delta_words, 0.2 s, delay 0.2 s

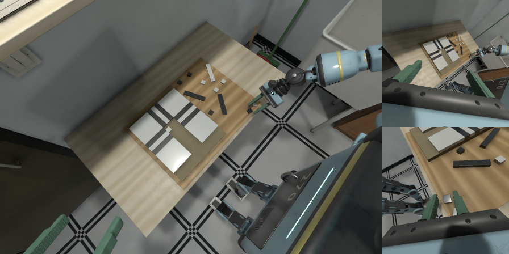R 287 759 355, -67 67 -33, -45 -1 89, 36. L -191 349 -66, 16 67 73, 97 -25 1, 110. Base. Camera 806, -1 95 32, 100 1 0

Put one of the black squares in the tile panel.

R left 8 down 21 near 4 tipaway 0 L right 0 B500500500
